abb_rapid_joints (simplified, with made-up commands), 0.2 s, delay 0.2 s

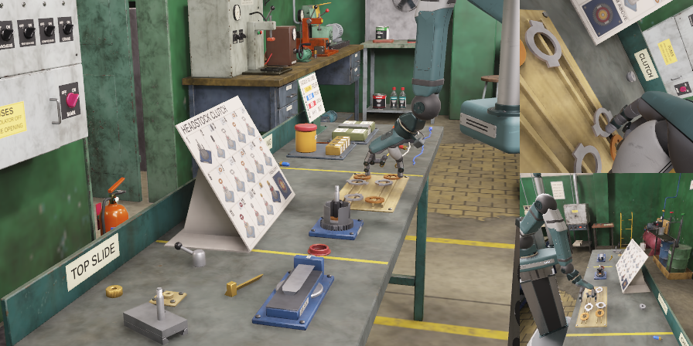R joints -40 47 130 -38 -31, 410 290 48, 30 -15 -94, 44 90 0, 51, tips 16 2 125, 15 92 126, 6 44 74. Torso joints 778. Base. Camera -1414 890 543, 96 -13 -25, -14 -99 -2
MoveAbsJ [-40.1,46.5,130.5,-38.2,-30.5], v10, fine, tool0;
g_MoveTo 51.2;
Set_thumb [15.7,1.5,124.6];
Set_index [15.4,91.7,125.6];
Set_middle [6.3,43.7,74.0];
Set_torso [777.9];
Set_base [0.0,0.0,0.0];

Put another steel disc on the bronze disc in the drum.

MoveAbsJ [-37.7,52.3,127.6,-42.1,-33.1], v150, fine, tool0;
g_MoveTo 51.1;
Set_thumb [15.6,1.6,124.6];
Set_index [15.4,91.4,125.6];
Set_middle [6.3,43.6,73.6];
Set_base [-0.1,0.0,0.0];
